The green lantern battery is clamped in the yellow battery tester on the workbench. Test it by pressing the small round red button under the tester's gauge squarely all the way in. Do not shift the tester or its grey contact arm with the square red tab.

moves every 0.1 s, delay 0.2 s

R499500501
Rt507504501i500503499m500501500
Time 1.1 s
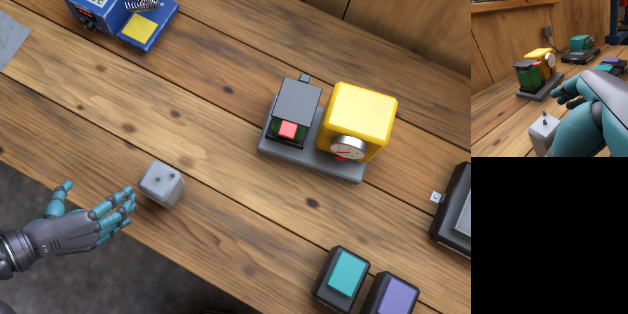C573 R440677289520563575598487485093t515490622i521603619m504605623r487605619l472601598e416661234

Rt534523501i501509496m500510498r500504498
Rt556553489i503523487m500522492r498514493l497504497
Rt550577469i505529479m500531486r497523486l494509493
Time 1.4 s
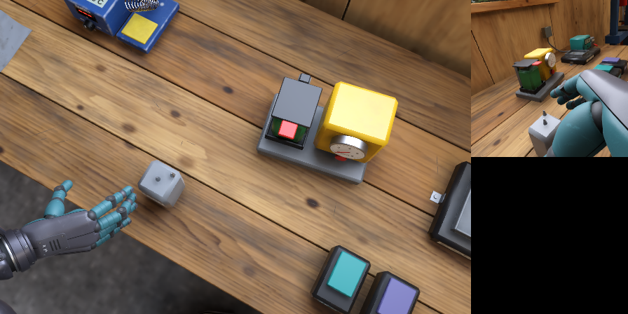C573 R440677289520563575598487485093t520493623i521605618m504606623r487606619l472601598e416661234

Rt513585455i504525479m501533477r496528479l491515487
Rt486563463l492514485
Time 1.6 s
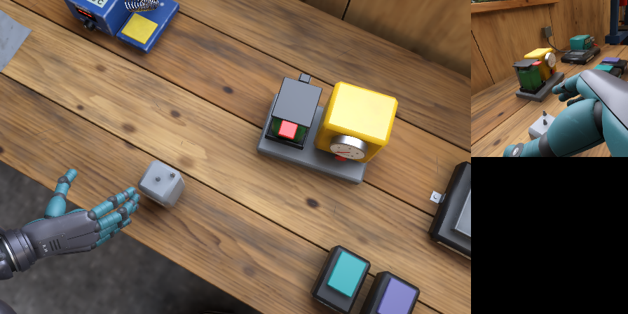C573 R440677289520563575598487485081t563525619i523620611m504622618r486615615l470604597e416661234

Ri501503497m500508492l496505494
Rt486511495i500497503m500499501r499505494l498502497
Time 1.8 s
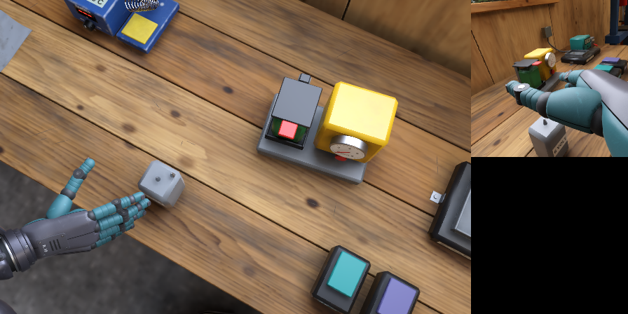C573 R440677289520563575598487485043t576582587i526637596m504643604r484634601l464614589e416661234

Rt493499505i501491509m500479517r500495505l499498502
Rt492489513i502483514m500423521r502450524l501480515
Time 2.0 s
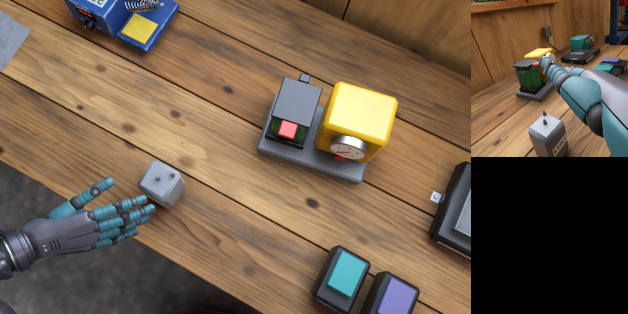C573 R440677289520563575598487485027t561601575i527638595m504647599r483639596l462618584e416661234

Rt485482516i502479515m501397491r506404506l511438515
Rt479482512i502484510m501414460r508404471l518420489
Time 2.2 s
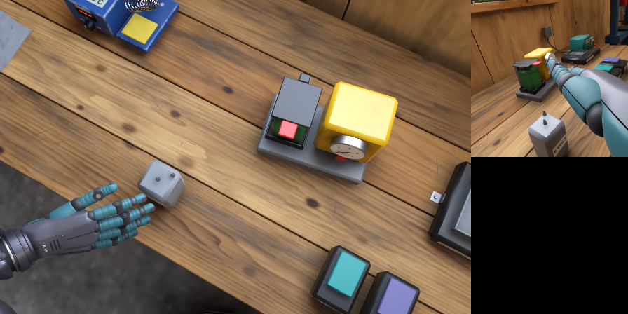C573 R440677289520563575598487485017t556600579i527632601m504633612r483635600l461616585e416661234

Rt483487508m501458458r502440454l515437467
Rt491494502i500495503r501479465l511473470
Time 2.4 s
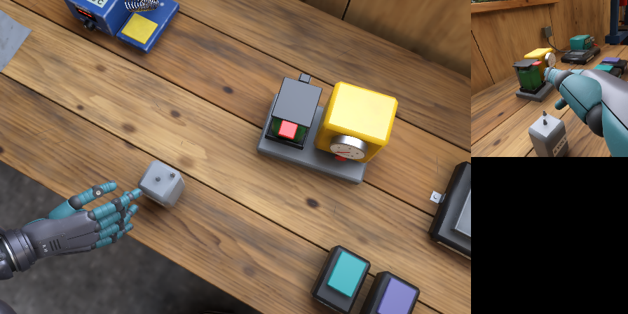C573 R440677289520563575598487485000t546588591i529618611m505554612r491564615l468574603e416661234

Rm500497491r502495485l506494483
Rt499498500m500498493r501499497l502499493
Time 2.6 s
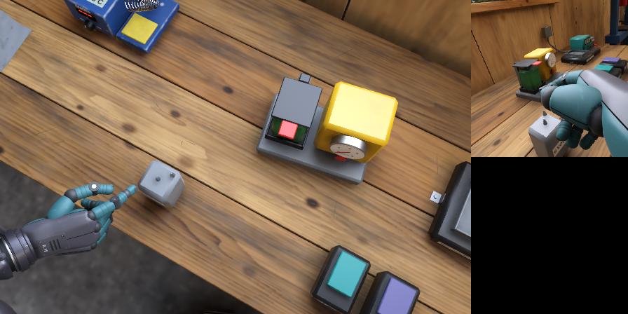C573 R440677289520563575598487485000t534580595i529613614m505532583r490529579l478532576e416661234

Rt500498500r500499497
Ri500499500r500500497l501500497
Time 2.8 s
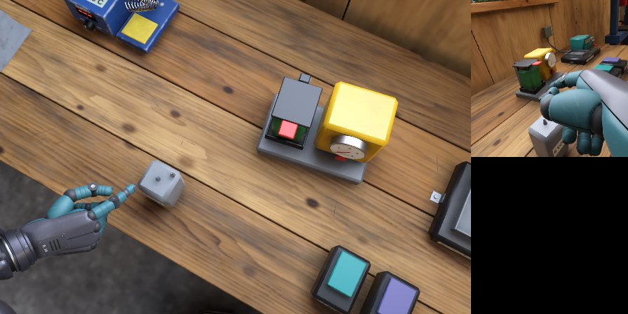C573 R440677289520563575598487485000t533580594i529611615m505530578r492526571l480529568e416661234

Re500501500
hold
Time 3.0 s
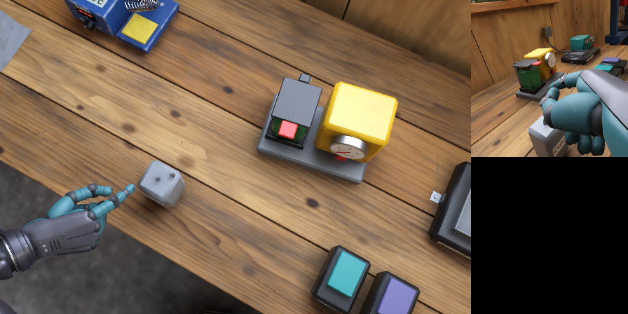C573 R440677289520563575598487485000t533578595i529611616m505529574r492526570l481529566e416661234

R499499500e500501500
hold
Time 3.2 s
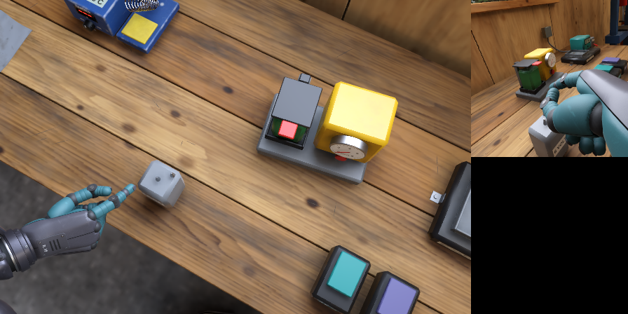C573 R440677289520563575598487485000t533578595i529610616m505529574r492526569l481529564e416661234

Re500502500
Re499503501
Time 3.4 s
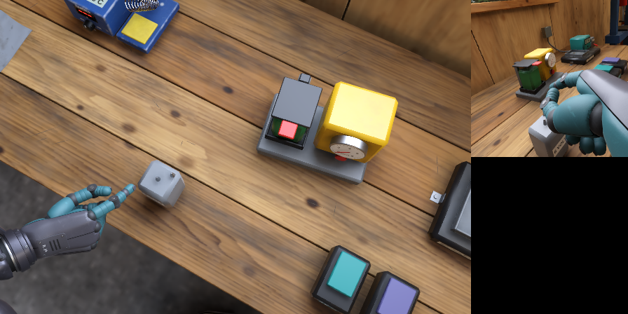C573 R440677289520563575598487485000t533578595i529610615m505529574r492526569l481529564e416661234

R499500501e499503501
Re499502501
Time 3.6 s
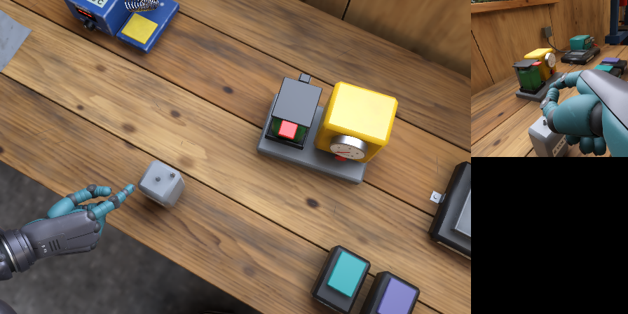C573 R440677289520563575598487485000t533578595i529610615m505529574r492526569l481529564e416662234

Re500503501
Re499504501
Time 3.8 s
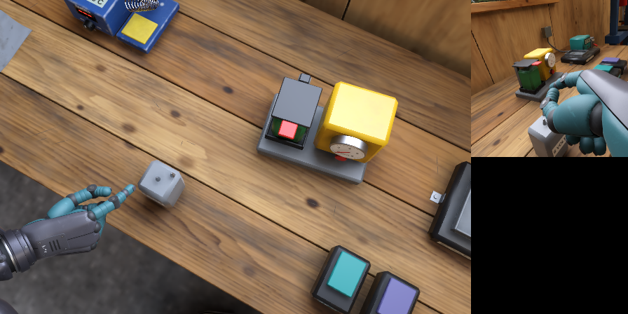C573 R440677289520563575598487485000t533578595i529610615m505529574r492526569l481529564e415662234

Re499504501
Re498504501
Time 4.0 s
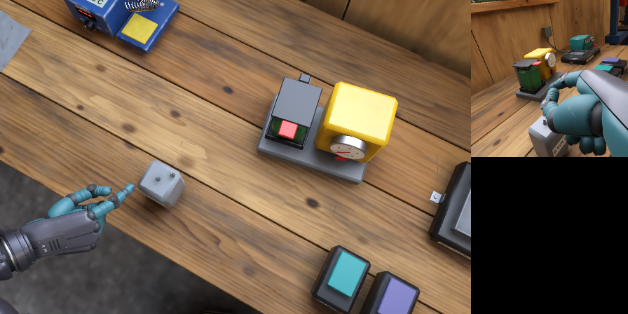C573 R440677289520563575598487485000t533578595i529610615m505529574r492526569l481529564e415663235

Re499504501
Re499504501
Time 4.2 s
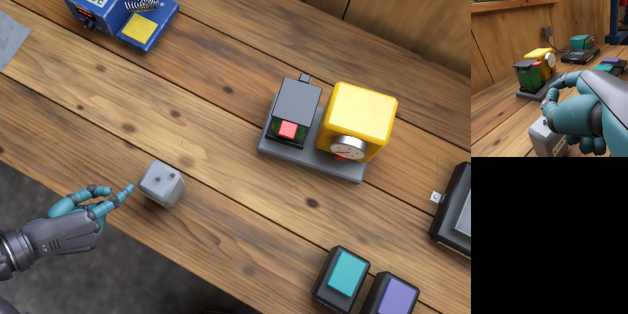C573 R440677289520563575598487485000t533578595i529610615m505529574r492526569l481529564e415664235

Re499504501
Re499504501
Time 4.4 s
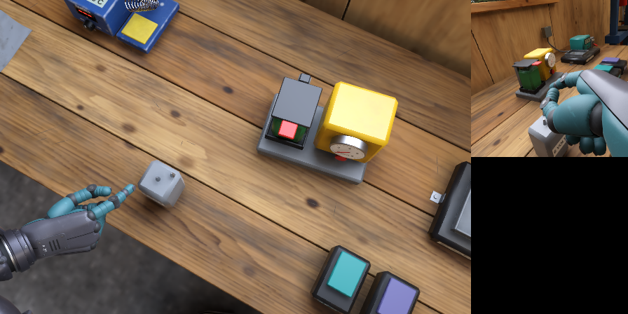C573 R440677289520563575598487485000t533578595i529610615m505529574r492526569l481529564e415664235

Re499504501
Re499504501
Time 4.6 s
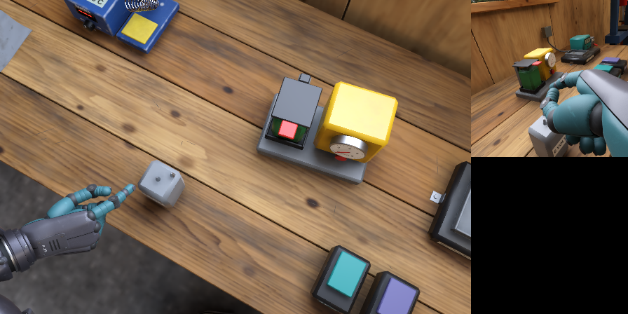C573 R440677289520563575598487485000t533578595i529610615m505529574r492526569l481529564e415665235

Re499504501
Re499504501
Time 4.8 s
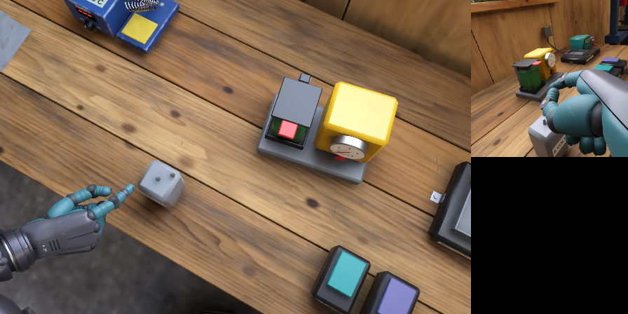C573 R440677289520563575598487485000t533578595i529610615m505529574r492526569l481529564e414666236

Re498504501
Re499503501
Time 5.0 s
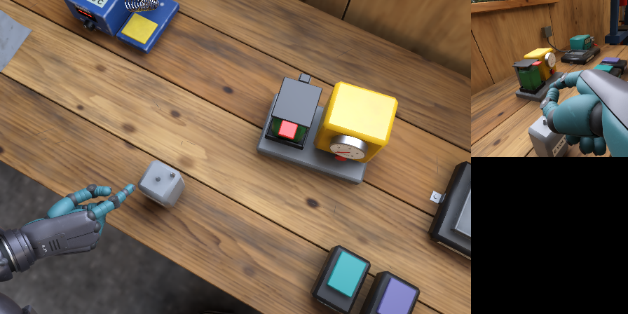C573 R440677289520563575598487485000t533578595i529610615m505529574r492526569l481529564e414666236

Re499503501
R499501501e500503501
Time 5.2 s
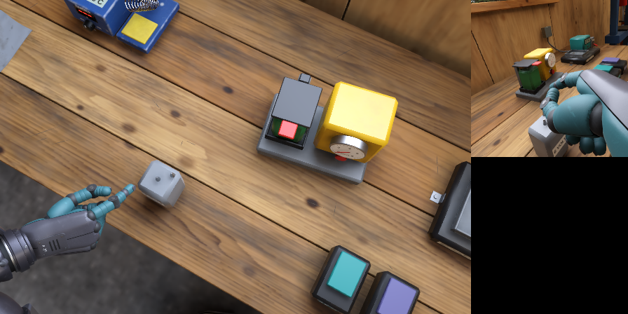C573 R440677289520563575598487485000t533578595i529610615m505529574r492526569l481529564e414667237

Re500503501
Re499503501
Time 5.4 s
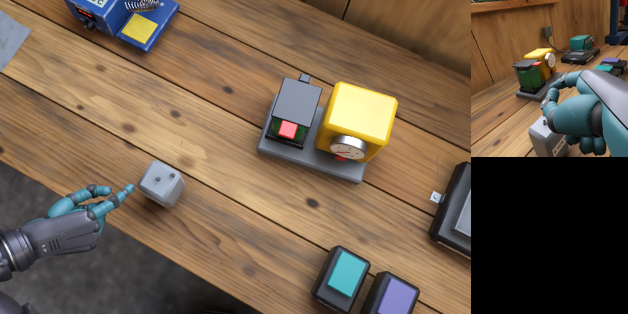C573 R440677289520563575598487485000t533578595i529610615m505529574r492526569l481529564e414667237

hold
Re500502501
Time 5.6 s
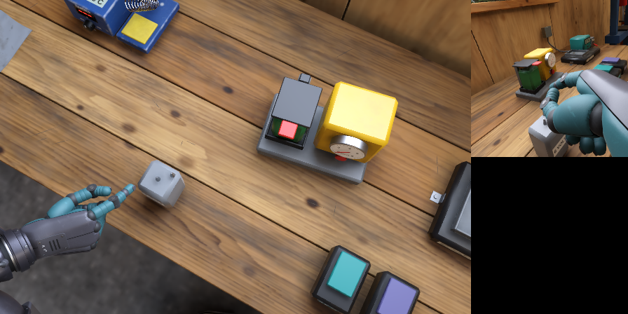C573 R440677289520563575598487485000t533578595i529610615m505529574r492526569l481529564e414668237

R499501501
hold
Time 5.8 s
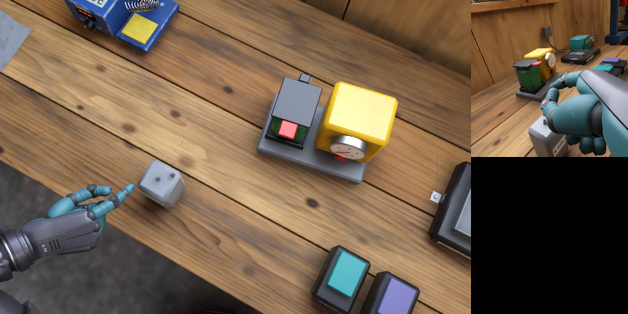C573 R440677289520563575598487485000t533578595i529610615m505529574r492526569l481529564e414668237

hold
hold
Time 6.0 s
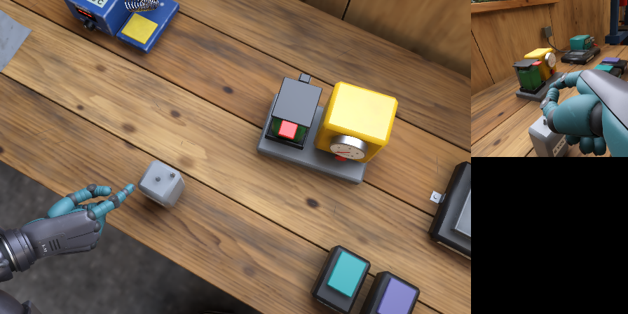C573 R440677289520563575598487485000t533578595i529610615m505529574r492526569l481529564e414668237

R511502500502501503500
R524503500505502507500
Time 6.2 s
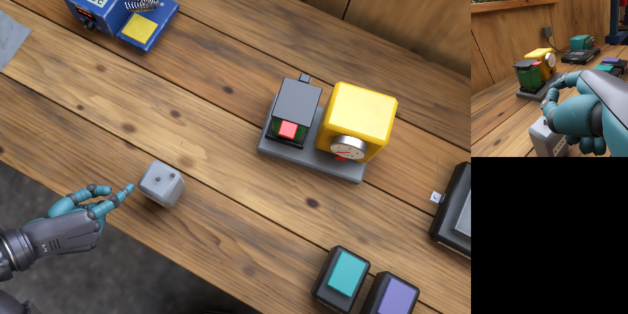C573 R440677289520563575598487485000t533578595i529610615m505529574r492526569l481529564e414668237

R536504500508503511500
R543505499509504514500
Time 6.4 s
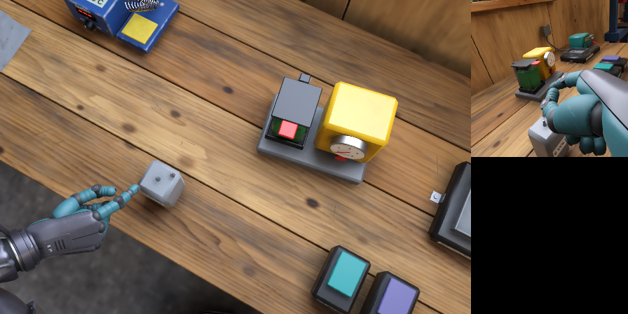C573 R445678289518561577598492483000t533578595i529610615m505529574r492526569l481529564e419668236

R547506499510504515500
R547507499510504514500
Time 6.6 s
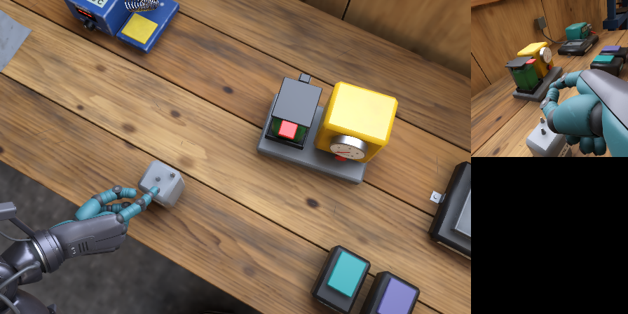C573 R454678289514557581598503481000t533578595i529610615m505529574r492526569l481529564e428668235

R547507500510505514500
R546507501511505514500
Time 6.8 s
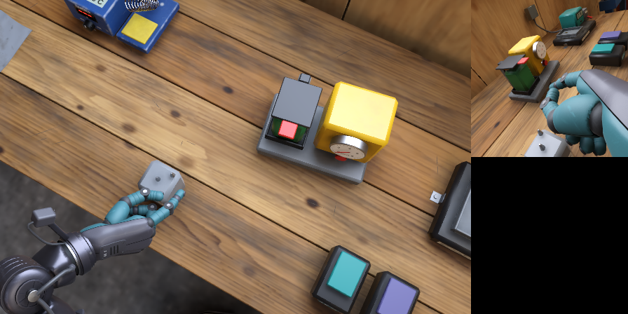C573 R464680289510552585597516479000t533578595i529610615m505529574r492526569l481529564e438669233

R545508502511505514500
R545509502510506514500
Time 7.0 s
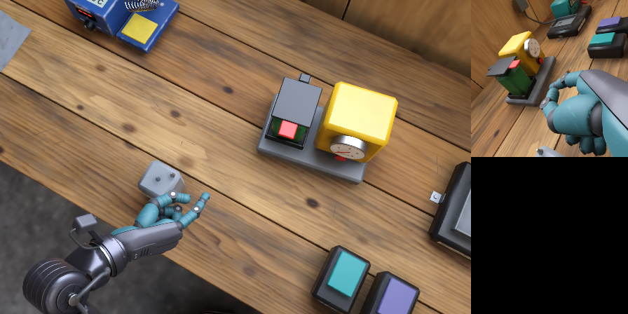C573 R474681289508546589593527477000t533578595i529610615m505529574r492526569l481529564e447671232

R544509503510506514500
R543509504511506514500
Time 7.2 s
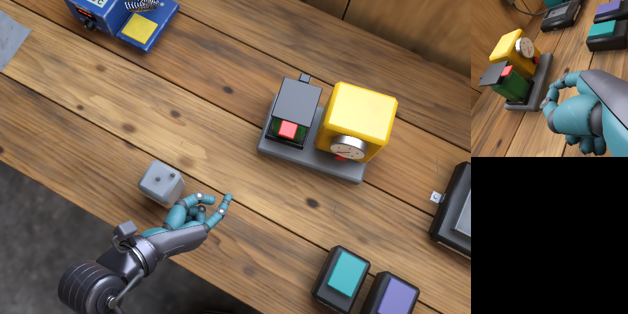C573 R484683290507539592589539477000t533578595i529610615m505529574r492526569l481529564e456672231

R543510504511506514500
R543510504511506514500
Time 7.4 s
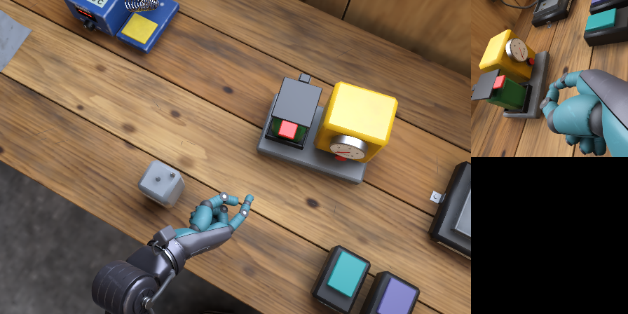C573 R493684291507532594583550477000t533578595i529610615m505529574r492526569l481529564e465674231

R543510504511506514500
R542510504510506514500
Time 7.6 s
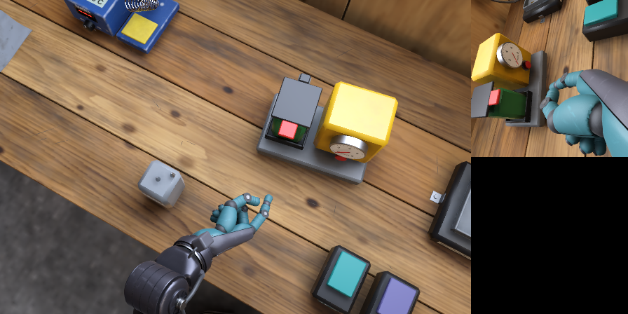C573 R503686291508525596577560478000t533578595i529610615m505529574r492526569l481529564e473676230

R542509504510506514500
R542509505511506514500
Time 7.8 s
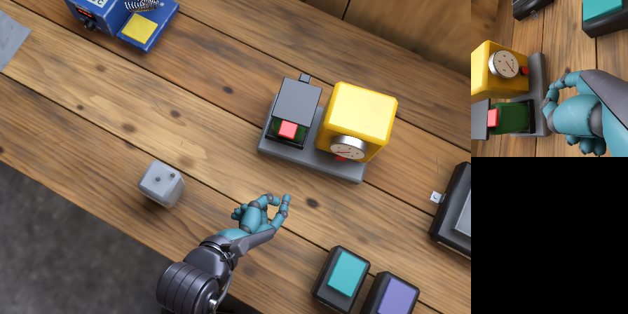C573 R512688292509518598569570480000t533578595i529610615m505529574r492526569l481529564e481678230

R540509504510505513500
R536509504509505512500
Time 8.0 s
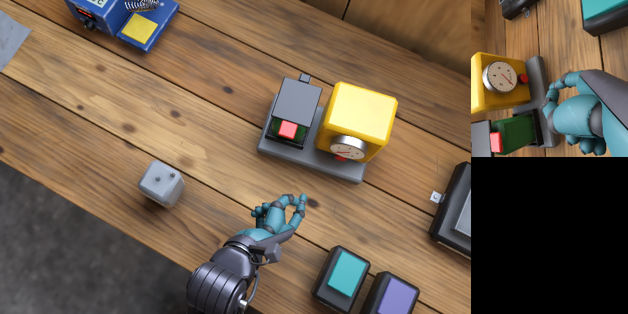C573 R521690293512511599560578484000t533578595i529610615m505529574r492526569l481529564e490680230

R528507503507504510500
R520505502505503507500
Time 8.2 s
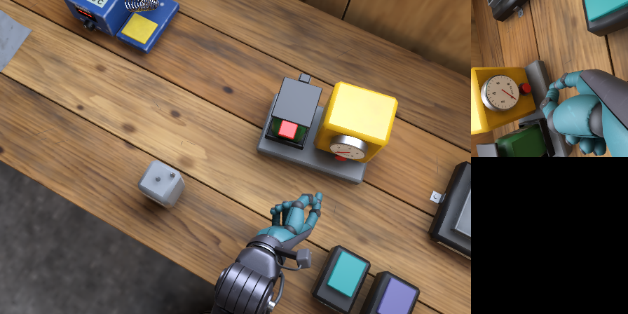C573 R530692294514506599553584488000t533578595i529610615m505529574r492526569l481529564e497682230

R510502501503502503500
hold
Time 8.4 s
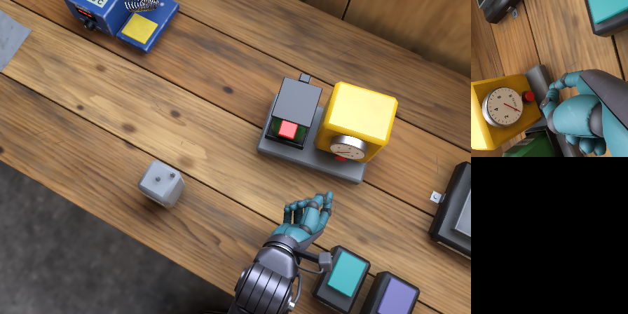C573 R534693294516502599547588490000t533578595i529610615m505529574r492526569l481529564e501684230

hold
hold
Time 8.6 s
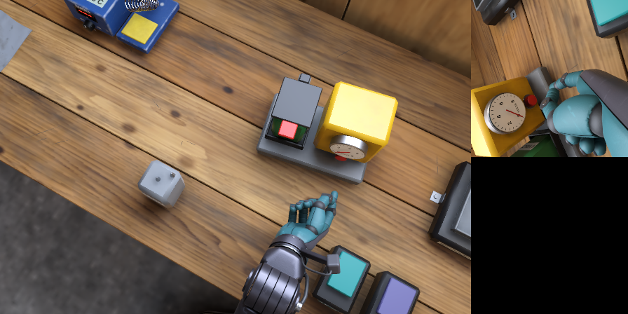C573 R535693294517501599547588491000t533578595i529610615m505529574r492526569l481529564e502684230

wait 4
R502505518
R506511534500499501500
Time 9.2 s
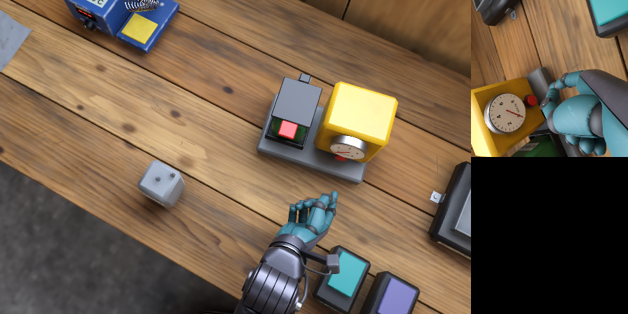C573 R535693294517501599547588491000t533578595i529610615m505529574r492526569l481529564e501684230

R507511538
R507508531
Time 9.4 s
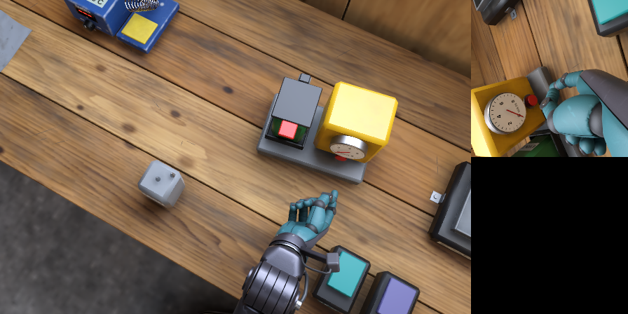C573 R536694299517501599547588491000t533578595i529610615m505529574r492526569l481529564e503685236

R505504522
R504501514
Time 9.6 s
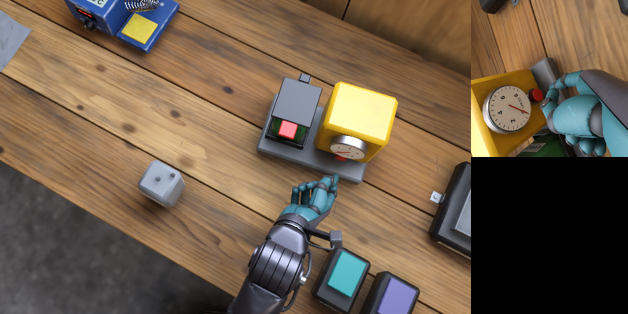C573 R538697307516502599546588491000t533578595i529610615m505529574r492526569l481529564e505686242

R502499509
R501499506
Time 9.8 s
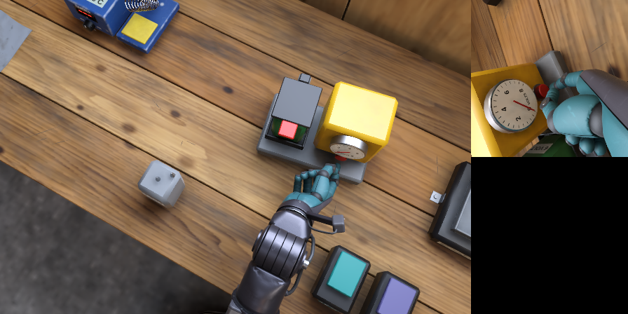C573 R539697311516502599546588491000t533578595i529610615m505529574r492526569l481529564e506686245

R500500504
R500500503i500499501
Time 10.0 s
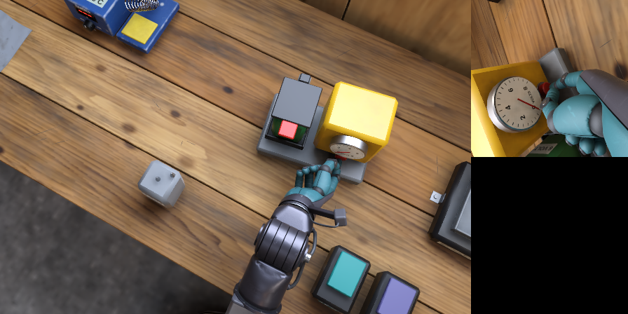C573 R540697313516502599546588491000t533578595i529610615m505529574r492526569l481529564e507686247

hold
hold
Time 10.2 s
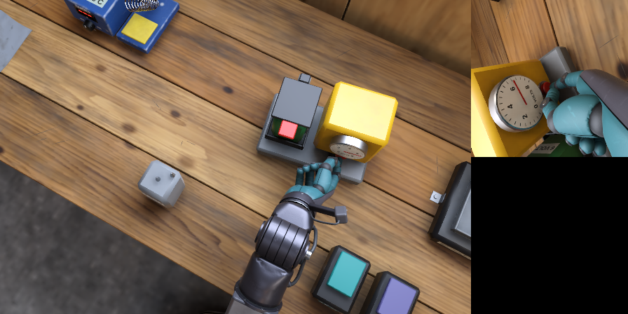C573 R540697313516502599546588491000t533578595i529610615m505529574r492526569l481529564e507686247

R499500502
hold
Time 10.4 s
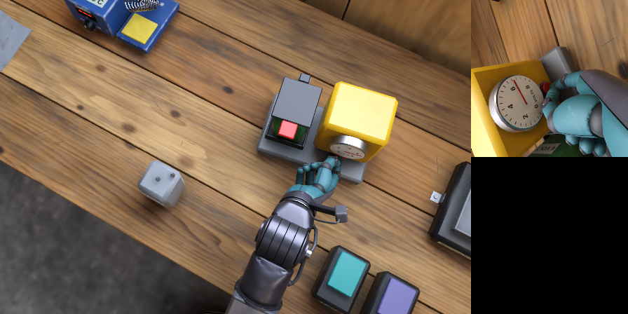C573 R540697313516502599546588491000t533578595i529610616m505529574r492526569l481529564e507686247

R499500500i501500500
R497500494
R493499484
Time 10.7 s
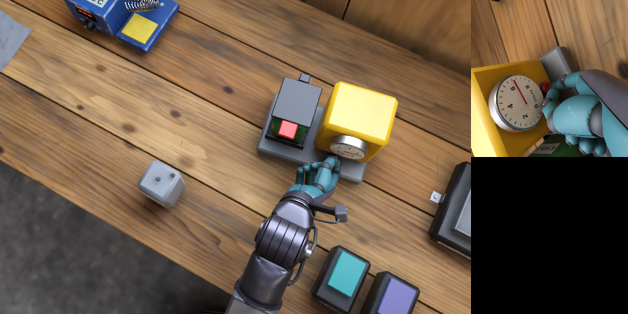C573 R540697313516502599546588491000t533578595i529610616m505529574r492526569l481529564e507686247

R489496471
R486491460i499500500
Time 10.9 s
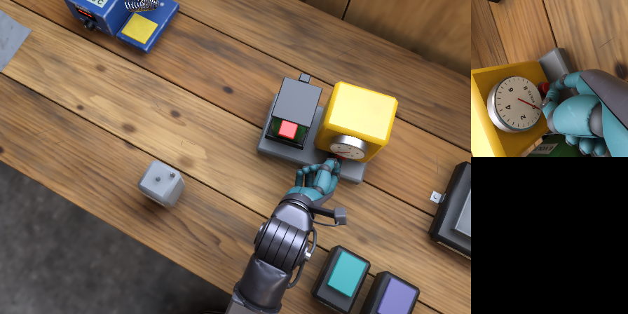C573 R539697310516502599546588491000t533578595i530610616m505529574r492526569l481529564e506686244

R484483457
R485478458
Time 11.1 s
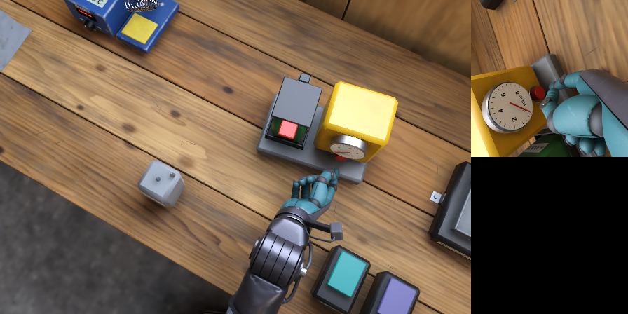C573 R536696302516502599546588491000t533578595i529610616m505529574r492526569l481529564e503685236

R488477467
R490480476
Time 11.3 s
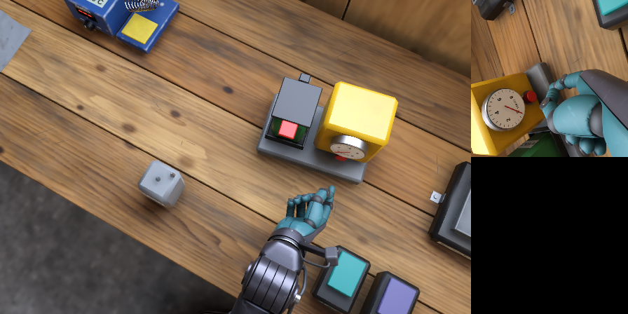C573 R533691293516502599546588491000t533578595i529610616m505529574r492526569l481529564e500683228

R494488488
R497495496
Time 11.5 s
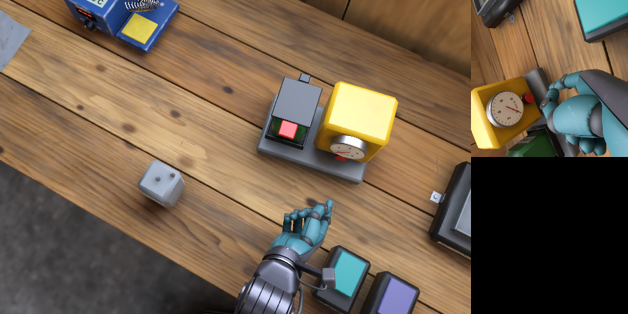C573 R531687287516502599546588491000t533578595i529610616m505529574r492526569l481529564e498679224

hold
hold
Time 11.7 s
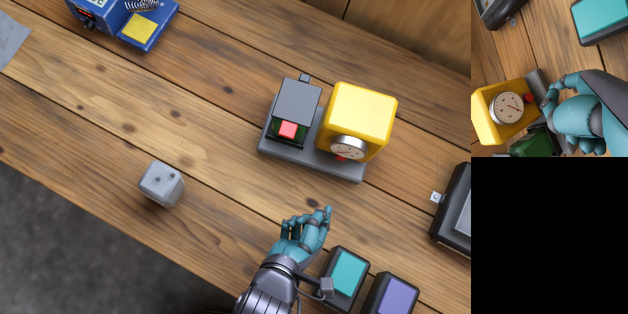C573 R531686286516502599546588491000t533578595i529610616m505529574r492526569l481529564e498679223

hold
Rt499493507i499499500m500501505r500500501
Rt496470523i497497502m500507522r499500514l500500506
Rt491444528i494495502m499535543r497517540l497511527
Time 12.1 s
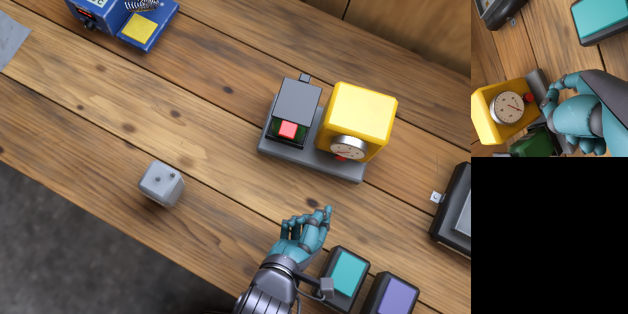C573 R530686286516502599546588491000t533576596i528610616m505529575r492526569l481529564e498679223

Rt487429519i494495502m499566541r496559550l493539540
Rt486440505r496573534l489562528
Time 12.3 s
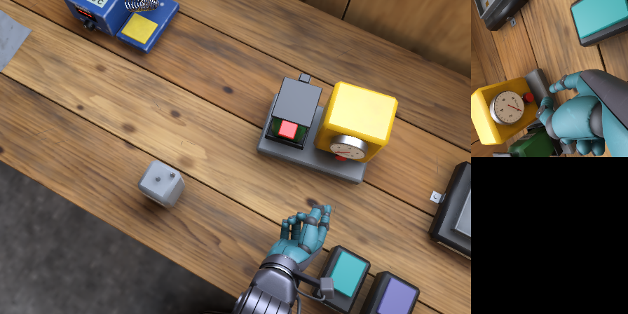C573 R530686286516502599546588491008t529550617i525607617m505539599r491528587l481531575e498679223

Ri498498501m500540505r499552511l494558507
Rm500519500r500526497l499535494
